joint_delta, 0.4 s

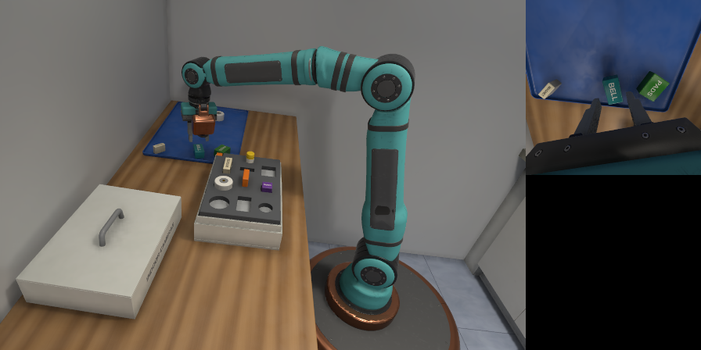R joints 7 10 95 0 75 -130, 743 -86 894, 0 0 -100, -84 -55 0, 45. Base. Camera 322 850 1442, 16 -82 -55, -96 -26 12

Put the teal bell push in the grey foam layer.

R500503520500470505500 B500500500
